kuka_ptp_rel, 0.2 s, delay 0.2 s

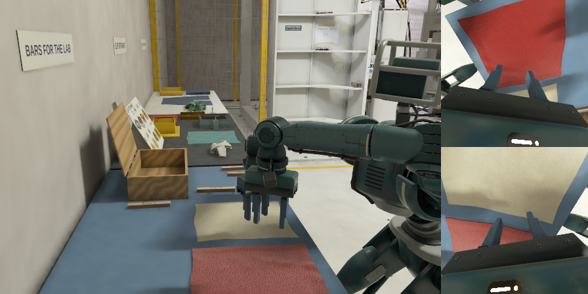R joints 95 9 -85 81 -86 97 -41, 464 22 73, 0 -1 -100, -91 -41 1, 51. L joints 133 42 -124 91 -60 87 -80, 478 249 168, 0 -1 -100, 88 -48 1, 50. Torso joints 248. Base. Camera 663 1001 563, -9 -96 -28, -100 10 0

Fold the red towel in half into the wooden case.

R: PTP_REL {A1 -0.01, A2 -7.23, A3 -0.56, A4 -11.39, A5 -0.28, A6 -0.17, A7 3.19}
R: GRIP(40.4)
L: PTP_REL {A1 -4.51, A2 3.89, A3 0.62, A4 -2.08, A5 -4.18, A6 -1.10, A7 3.35}
L: GRIP(39.7)
